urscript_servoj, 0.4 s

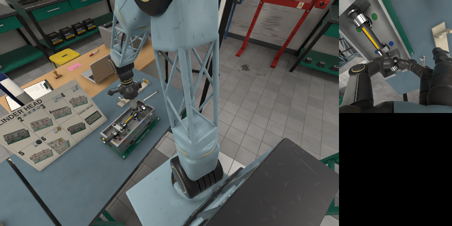R joints 10 14 10 126 -3 40 18, 548 -8 150, 0 0 -100, 96 -27 0, 5, tips 0 -15 158, 30 102 173, 0 13 161, -30 95 176. Torso joints 477. Base. Camera -1 158 781, 48 -37 -79, -61 -79 0
servoj([0.1736, 0.2414, 0.1722, 2.2054, -0.0569, 0.7016, 0.3123])
rq_move(246)
set_thumb([0.000, -0.015, 0.158])
set_index([0.030, 0.102, 0.173])
set_middle([0.000, 0.013, 0.161])
set_ring([-0.030, 0.095, 0.176])
set_torso([0.477])
set_base([0.000, 0.000, 0.0000])

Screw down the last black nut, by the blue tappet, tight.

servoj([0.0893, 0.2404, 0.0793, 2.2030, -0.0225, 0.7049, 1.0098])
rq_move(255)
set_thumb([0.000, -0.010, 0.155])
set_index([0.030, 0.095, 0.176])
set_middle([0.000, 0.003, 0.154])
set_base([0.000, 0.000, 0.0001])
